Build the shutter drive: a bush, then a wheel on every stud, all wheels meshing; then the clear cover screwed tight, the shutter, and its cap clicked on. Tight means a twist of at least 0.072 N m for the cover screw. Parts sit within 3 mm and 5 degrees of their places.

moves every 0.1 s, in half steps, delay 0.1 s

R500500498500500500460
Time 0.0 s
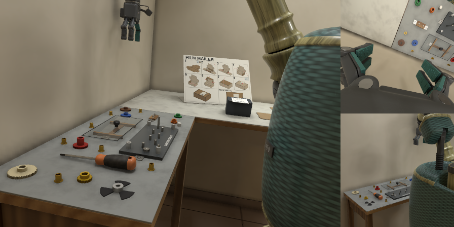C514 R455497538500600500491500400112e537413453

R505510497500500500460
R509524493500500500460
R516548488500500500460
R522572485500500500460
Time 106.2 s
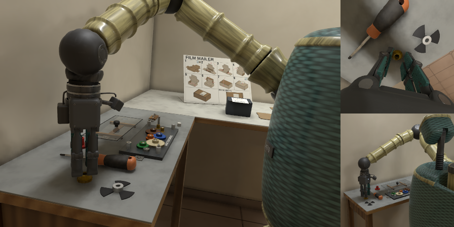C514 R459565372500600500538500407030e496459476

R502514500
hold
hold
R500498500500500500470
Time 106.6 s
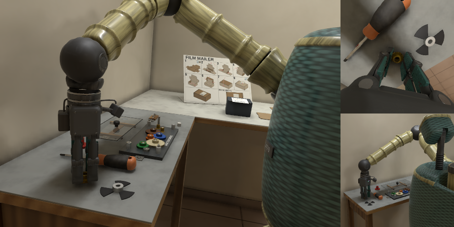C514 R459568372500600500538500407030e494460476

hold
hold
hold
hold
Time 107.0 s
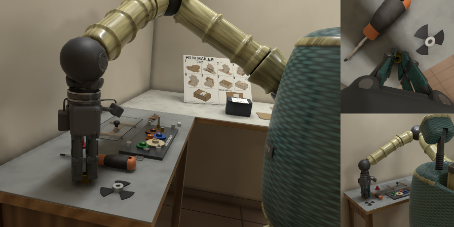C514 R459568372500600500538500407016e494460476

hold
R500480500
R500458500500502500500
R505436507500506500500e522474515
R510426518500510500500e530468527
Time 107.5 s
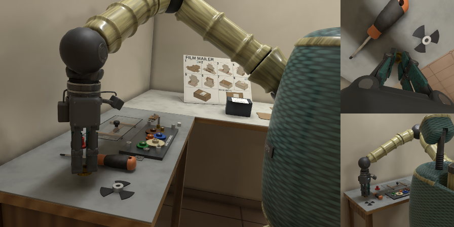C514 R459562372500600500537500407016e496458476

R519442539500520500500e539466538
R526462558500530500500e545468551
R533484567500534498500e545474553
R533496567500536498500e543476551
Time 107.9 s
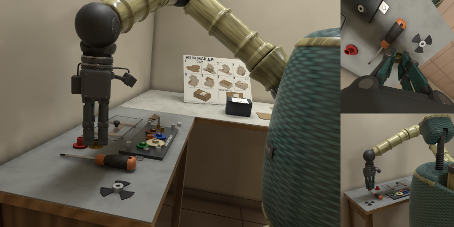C514 R463551380499600499523500403016e504451485

R531500565502538500500e543480551
R531500567502538500500e545480549
R533500567500536498500e547482549
R533498567500536498500e549482550
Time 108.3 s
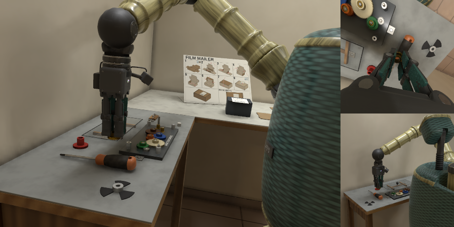C514 R470551395499600500495500400016e514446497

R533500567502536500500e550486548
R533498567502538500500e552486548
R531498565500538500500e554488548
R531500565500538498500e554490546
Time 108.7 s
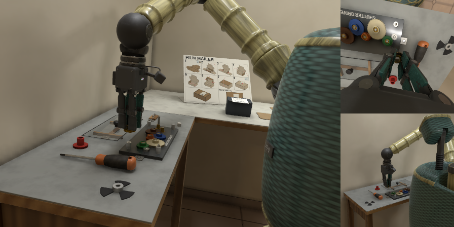C514 R478550412500600500464499407016e526443508

R531500565502536498500e554494546
R533498567502536500500e558494547
R533498567502536500500e560496547
R531500565500538500500e562500545
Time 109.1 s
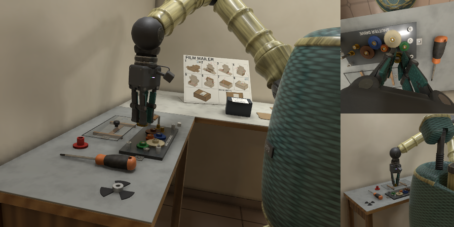C514 R484551427500600499440499420016e538441519

R533500567500538498500e564504546
R534498570502536498500e568506548
R539498580502528500500e578518560
R542504587502520500500e583532569
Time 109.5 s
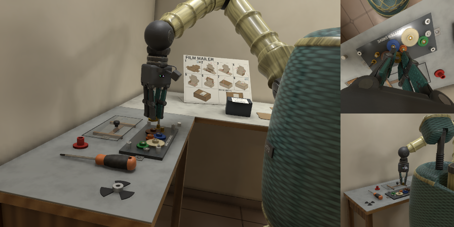C514 R492551442500600499420500440016e553442531

R536520574e561538555
R525538552502504498500e533534539
R510542526e504522517
R503536507
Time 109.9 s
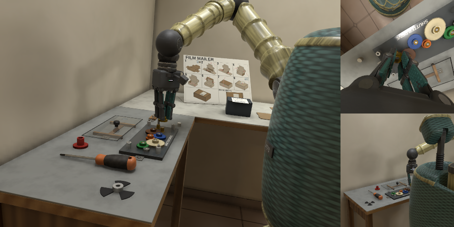C514 R498556457500600499416500446016e567451544

R500522500
hold
hold
hold
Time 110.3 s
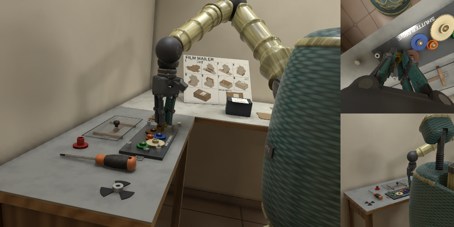C514 R499560457500600500416500446016e565452544

hold
R498502498
R498504498
R498506498
R500508500
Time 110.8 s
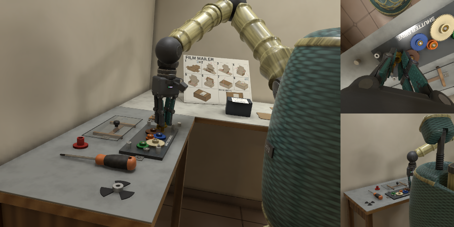C514 R498561457500600500416500446016e564452544

R500510500
R500510500
R500516500
R500500500
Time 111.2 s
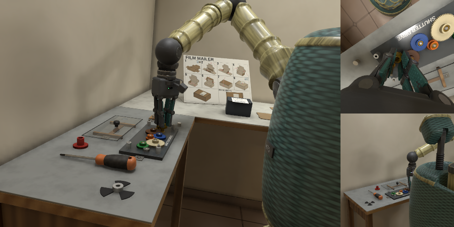C514 R498561457500600500416500446016e564451543

hold
hold
hold
hold
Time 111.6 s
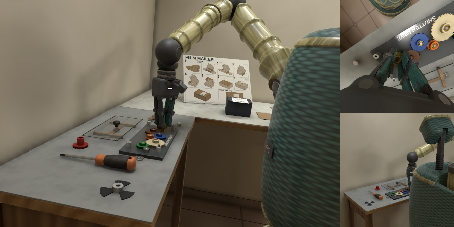C514 R498562457500600500416500446016e564451543

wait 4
R500504500
R500508500
R500512498
R500512498
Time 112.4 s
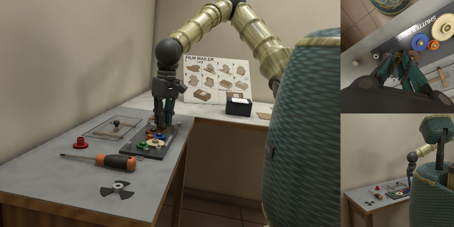C514 R498562457500600500416500446016e564451543

R500510500
R500510500
R500506498
hold
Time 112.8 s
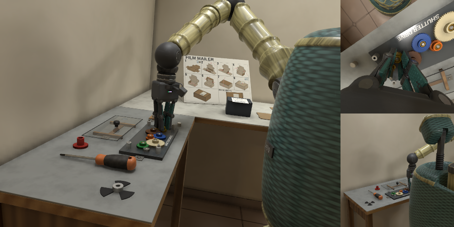C514 R498565457500600500416500446016e562452543

hold
R500500498500498500510
R500500498500498500508
hold
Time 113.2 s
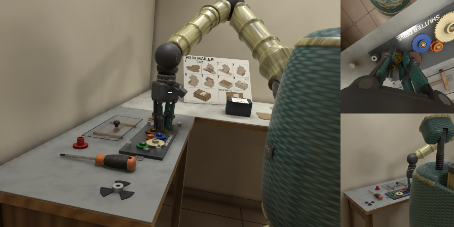C514 R498565457500600500416500445027e562451543

R500500500
R500492500
R500474500e515500506
R495452495500502500514e520494503
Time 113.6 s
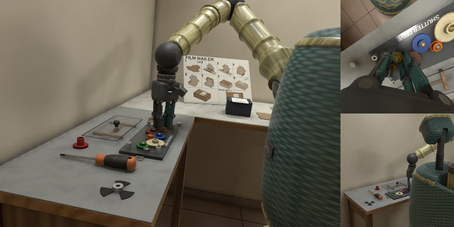C514 R498564457500600500416500445024e562451543

R484436488e513480492
R464440472500500500500e488470472
R440464455500498500500e448466452
R419484444e420468436
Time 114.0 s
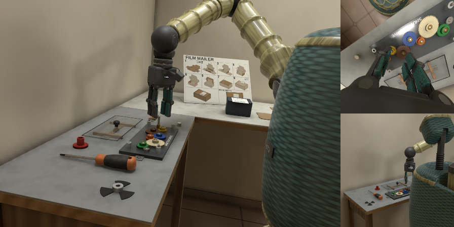C514 R493551453500600500416500446038e564448540

R412496439500498500500e411476430
R412500437e413484431
R412500437e415490431
R412500439e419496434
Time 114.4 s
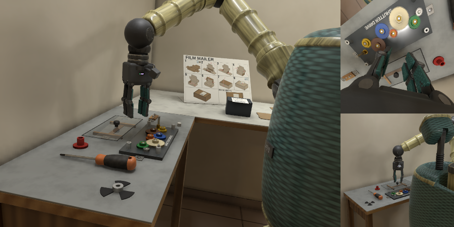C514 R474550440500600500417501445038e546442525

R412502439500498502500e423502434
R412502439e427506433
R412500437e431510433
R418500442e436514438
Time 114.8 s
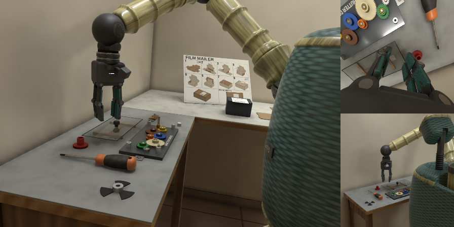C514 R455550426501600501417501444038e528442510

R432506454
R452514469498498502500
R476526484
R492528497500500502500
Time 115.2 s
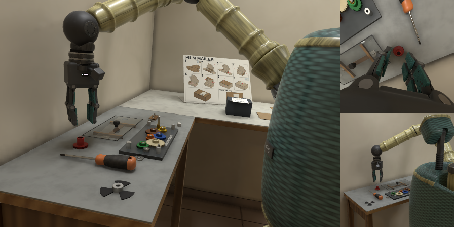C514 R442552417501600500418500443038e516445499

R498516500
hold
hold
hold
hold
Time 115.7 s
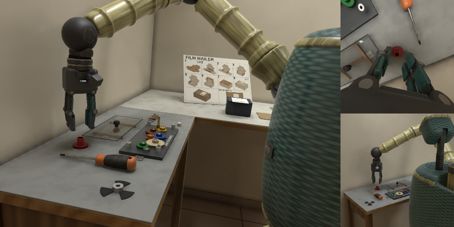C514 R441556417500600500418500443038e514446497

R502510500500500500492
R502522500e490512503
R500534500e484516500
R500540500e484516496
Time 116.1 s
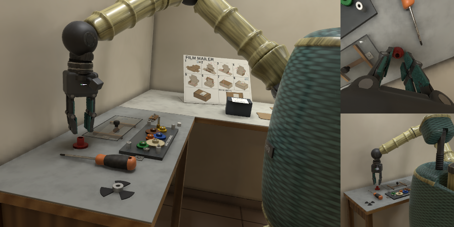C514 R442559417500600500417500444030e514447497

R500534498e486512496
R500524498e490510497
R500512500
hold
